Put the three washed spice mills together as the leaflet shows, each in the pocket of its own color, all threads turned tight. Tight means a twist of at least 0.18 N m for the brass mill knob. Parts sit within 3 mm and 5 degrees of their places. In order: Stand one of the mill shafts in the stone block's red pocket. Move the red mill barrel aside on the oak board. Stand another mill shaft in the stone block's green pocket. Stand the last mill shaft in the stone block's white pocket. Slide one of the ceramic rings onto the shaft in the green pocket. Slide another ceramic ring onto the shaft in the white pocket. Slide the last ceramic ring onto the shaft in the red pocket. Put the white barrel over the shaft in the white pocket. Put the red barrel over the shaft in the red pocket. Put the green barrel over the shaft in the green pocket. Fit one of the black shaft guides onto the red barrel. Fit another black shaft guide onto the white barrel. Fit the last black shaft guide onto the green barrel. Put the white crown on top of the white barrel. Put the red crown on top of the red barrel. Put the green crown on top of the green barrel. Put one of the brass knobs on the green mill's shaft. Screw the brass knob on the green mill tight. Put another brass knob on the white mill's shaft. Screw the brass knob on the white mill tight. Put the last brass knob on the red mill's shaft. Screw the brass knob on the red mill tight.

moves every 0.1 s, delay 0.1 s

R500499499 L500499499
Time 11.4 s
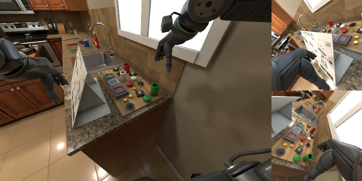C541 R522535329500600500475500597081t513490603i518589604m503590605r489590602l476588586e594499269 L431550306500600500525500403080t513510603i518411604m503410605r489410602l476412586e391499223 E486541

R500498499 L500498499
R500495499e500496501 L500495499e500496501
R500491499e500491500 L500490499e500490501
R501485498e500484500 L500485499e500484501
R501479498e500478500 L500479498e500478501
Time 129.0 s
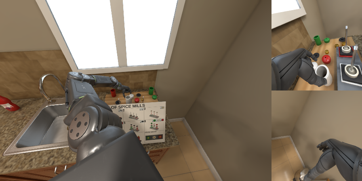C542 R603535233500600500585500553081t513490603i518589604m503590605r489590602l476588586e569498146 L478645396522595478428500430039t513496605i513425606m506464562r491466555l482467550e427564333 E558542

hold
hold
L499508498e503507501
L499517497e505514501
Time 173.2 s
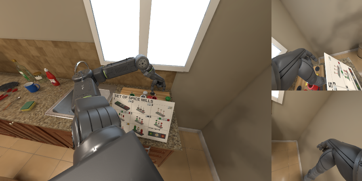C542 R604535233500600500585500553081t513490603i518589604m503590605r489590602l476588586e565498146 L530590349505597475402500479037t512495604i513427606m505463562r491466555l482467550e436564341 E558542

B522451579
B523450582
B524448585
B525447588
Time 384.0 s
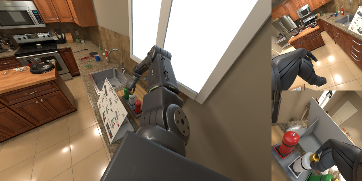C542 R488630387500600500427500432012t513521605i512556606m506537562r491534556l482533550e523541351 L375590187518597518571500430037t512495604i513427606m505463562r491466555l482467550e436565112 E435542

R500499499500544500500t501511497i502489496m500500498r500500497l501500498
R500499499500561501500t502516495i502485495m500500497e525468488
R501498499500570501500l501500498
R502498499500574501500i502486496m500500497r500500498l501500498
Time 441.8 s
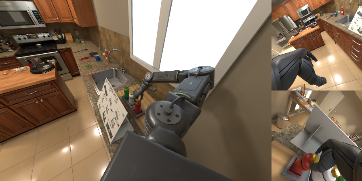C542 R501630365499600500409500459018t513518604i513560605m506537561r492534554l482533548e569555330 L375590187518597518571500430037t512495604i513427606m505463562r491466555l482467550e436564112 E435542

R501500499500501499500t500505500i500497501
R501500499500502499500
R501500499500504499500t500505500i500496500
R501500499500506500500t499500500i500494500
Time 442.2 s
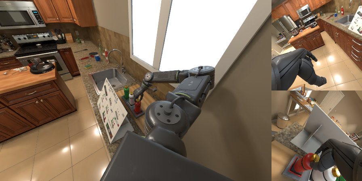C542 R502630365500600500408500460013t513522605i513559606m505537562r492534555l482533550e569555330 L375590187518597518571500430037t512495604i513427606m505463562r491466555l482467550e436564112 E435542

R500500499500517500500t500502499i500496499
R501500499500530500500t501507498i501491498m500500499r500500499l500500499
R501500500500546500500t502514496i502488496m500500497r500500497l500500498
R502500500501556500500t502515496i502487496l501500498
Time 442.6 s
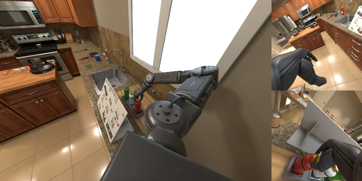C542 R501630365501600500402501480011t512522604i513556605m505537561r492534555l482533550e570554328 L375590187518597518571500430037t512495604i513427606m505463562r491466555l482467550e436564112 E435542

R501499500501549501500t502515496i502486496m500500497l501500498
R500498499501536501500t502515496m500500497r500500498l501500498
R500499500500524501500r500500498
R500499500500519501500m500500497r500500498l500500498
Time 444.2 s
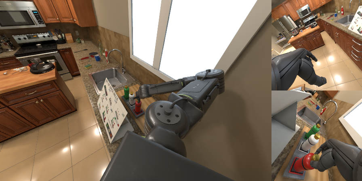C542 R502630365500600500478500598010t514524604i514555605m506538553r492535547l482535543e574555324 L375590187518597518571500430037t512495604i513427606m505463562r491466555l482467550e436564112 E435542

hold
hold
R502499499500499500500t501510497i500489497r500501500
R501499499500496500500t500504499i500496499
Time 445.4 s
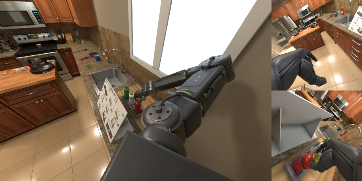C542 R501630365501600500420501561016t514521604i515560606m506538553r492535547l482535543e573541324 L375590187518597518571500430037t512495604i513427606m505463562r491466555l482467550e436564112 E435542

R501499501501481500500
R500499500500482500500t499499500i499500500m500499504r500500502l500499503
R500500500501481501500m500499506r500499505
R499501500500471501500t499498500m500499506r500499504l501498503
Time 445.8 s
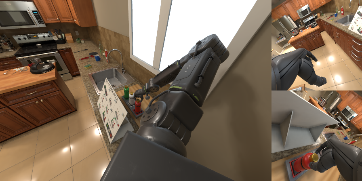C542 R502629366501600501409500542016t514520604i514560606m506537555r492535548l482534544e562528331 L375590187518597518571500430037t512495604i513427606m505463562r491466555l482467550e436564112 E435542

R499501499500455500500m500500505l501498503
R500501497499441499500i499500499r500500502
R502502495498434499500t499500500
R504502495497447499500i499500500l500500501
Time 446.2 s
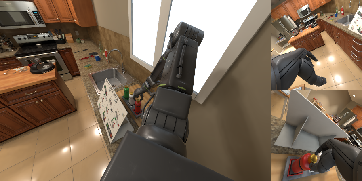C542 R501629366499600502400500495018t513518604i513560605m506537561r492534552l483532548e541519340 L375590187518597518571500430037t512495604i513427606m505463562r491466555l482467550e436564112 E435542

R505502496498467499500r499500502
hold
Rm499500501l500500501
Rr500500501
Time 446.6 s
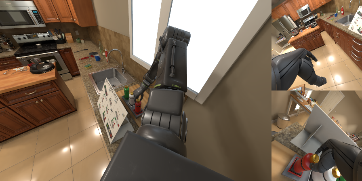C542 R502630365500600500409500458018t513518604i512560606m506537561r491534554l482532549e533522343 L375590187518597518571500430037t512495604i513427606m505463562r491466555l482467550e436564112 E435542

Rm500500501
R500499500500501500500t500503500i500495500l500501501
R500499500500502500500t500504500i500494500
R500499500500503500500i500494500
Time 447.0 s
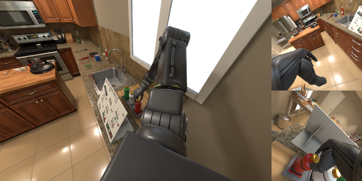C542 R502630365500600500409500458015t513520604i512558606m505537562r492534555l482533550e533522344 L375590187518597518571500430037t512495604i513427606m505463562r491466555l482467550e436564112 E435542

R501500500500504500500t500499500i500496500
R501500500500509500500t500504499i501494498
R501500500500521500500t501511497i502488496m500500498r500500498l500500498
R501500500500535500500t501514497i502488496m500500497l501500498
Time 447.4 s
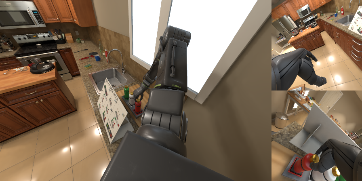C542 R501630365500600500407500464013t512520604i513554605m506537562r492534555l482533550e533522343 L375590187518597518571500430037t512495604i513427606m505463562r491466555l482467550e436564112 E435542

R501499500501550501500t501512497i501490497r500500497
R502499500501555500500t502512497m500500497l501500498
R503499498500545500500t502513497i502488496r500500498
R503500497499531500500t502514497i502486496m500500497r500500498l500500498
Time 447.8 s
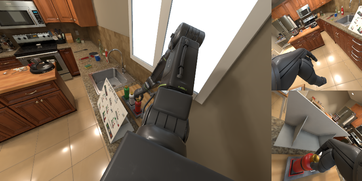C542 R501630366500600501401499515011t512521604i513554605m506537558r492534552l483533547e542520339 L375590187518597518571500430037t512495604i513427606m505463562r491466555l482467550e436564112 E435542

R501500497499519500500t502515496i502485495r500500498l500500498
R501499499500515500500m500500497r500500498
R501499499500513500500r500500498l500500498
R502498500500513500500
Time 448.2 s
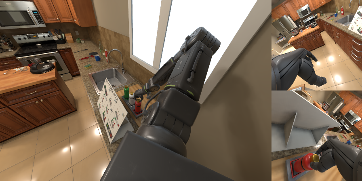C542 R502630366500600501408500538011t512522604i513554605m506537555r492533550l482533545e554523335 L375590187518597518571500430037t512495604i513427606m505463562r491466555l482467550e436564112 E435542

R501499498499513500500m500501498r500501498l500501498e548544475
R500499498499513500500
R499500498500513500500
R499500499500515500500e523532484
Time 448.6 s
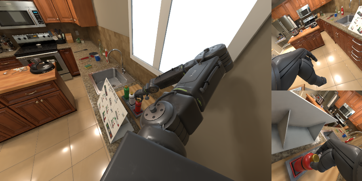C542 R502630365500600500414500551011t512522604i513554605m506538553r492534548l482534543e568534328 L375590187518597518571500430037t512495604i513427606m505463562r491466555l482467550e436564112 E435542

R499500499500529500500e521539483
R500500500500546500500r500501499l500501499
R500500500501560500500
R500499501501563500500
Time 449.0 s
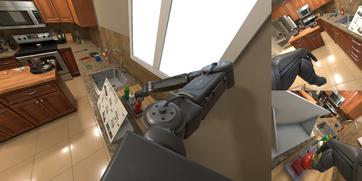C542 R502630365501600499436502577011t512522604i513554605m506538553r492535547l482535543e576547322 L375590187518597518571500430037t512495604i513427606m505463562r491466555l482467550e436564112 E435542

R500498502502548501500
R500499502
R500499501501511500500
hold
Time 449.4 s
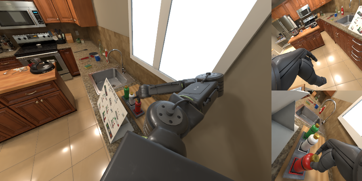C542 R501630365500600500480500598011t512522604i513554605m506538553r492535547l482535542e575558323 L375590187518597518571500430037t512495604i513427606m505463562r491466555l482467550e436564112 E435542

hold
hold
R501499499500499500500t501508498i501493498
R501499499499495500500t500501500i500499500
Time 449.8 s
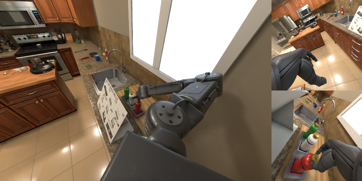C542 R501630365500600500481500598012t512522604i513554605m506538553r492535547l482535542e574559324 L375590187518597518571500430037t512495604i513427606m505463562r491466555l482467550e436564112 E435542

R501499499499483500500t500499500i500501500
R501500499499468500500t500498500i500501500
R501500499500452500500t500498500i500501500
R502500499500444500500t500497500i500502500
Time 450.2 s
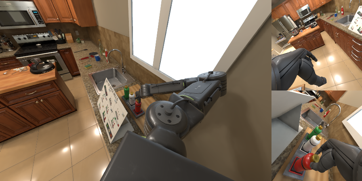C542 R501630365501600499461501592014t512520604i512557605m506538553r492535547l482535542e576556322 L375590187518597518571500430037t512495604i513427606m505463562r491466555l482467550e436564112 E435542

R501499500501450501500t500499500e491454508
R500498501501461502500e487462511
R499498501501472502500e485470512
R500498500500477501500i501500499
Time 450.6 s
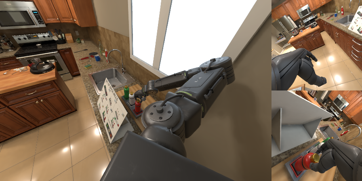C542 R501630365501600499420501560017t512519604i512559606m506538553r492535547l482535542e574543324 L375590187518597518571500430037t512495604i513427606m505463562r491466555l482467550e436564112 E435542

R502499502501480500500e481476514
R501500502501480500500i500499500
R501500502501475500500
R501500499500463501500i500501500m500500501r500500501l500500501
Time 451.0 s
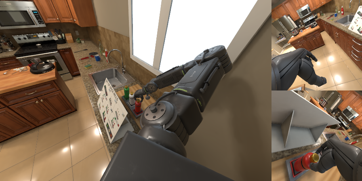C542 R502630366501600500409501541017t512519604i513559605m506538553r492535547l482535542e569535328 L375590187518597518571500430037t512495604i513427606m505463562r491466555l482467550e436564112 E435542

R500499497499451501500i500501500m500499503r500499503l500500502
R498499496499441502500
R498498498499438502500
R498498499500453502500m500500501l500499501
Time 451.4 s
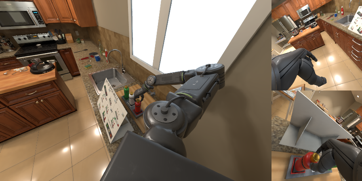C542 R502631365501600500400501490017t512519604i513560605m506537556r492534549l481535544e572550326 L375590187518597518571500430037t512495604i513427606m505463562r491466555l482467550e436564112 E435542

Rm500500501r500500501
R500499499500489500500m500500504r500500502l500500501
Rm500500505r500499503l501498503
hold
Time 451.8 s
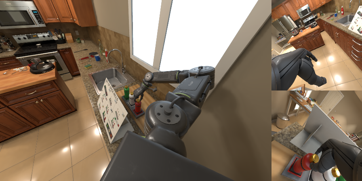C542 R501630365500600500409500459017t512519604i513560605m506537558r492534551l481534545e569555330 L375590187518597518571500430037t512495604i513427606m505463562r491466555l482467550e436564112 E435542

Rm499500503r500499502l500500502
Rt500504500i500495500r500500503l500500503
R501500500500502500500
R501500499500503500500t500504500i500495500
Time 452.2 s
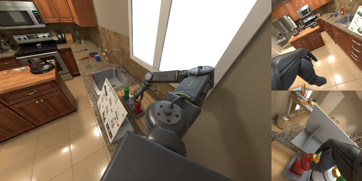C542 R501630365500600500409500459014t512521604i513558605m505536562r492533554l482533549e568555331 L375590187518597518571500430037t512495604i513427606m505463562r491466555l482467550e436564112 E435542

R501500499501505500500t500499500i500499500
R501500499501513500500t501505499i501494498
R501500499500525500500t501511497i502488496m500500498r500500498l501500498
R501500500500540500500t501515496i502485495m500500497
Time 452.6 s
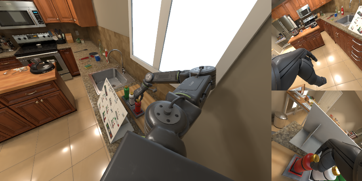C542 R501630365500600500406500466011t512522604i513555605m505536562r492533555l482533550e569554330 L375590187518597518571500430037t512495604i513427606m505463562r491466555l482467550e436564112 E435542

R502500500500553499500r500500497
R502499500501553500500t503514496m500500497l500500498
R501499499501543501500r500500498
R500499499501531502500m500500497r500500498l500500498e487461506
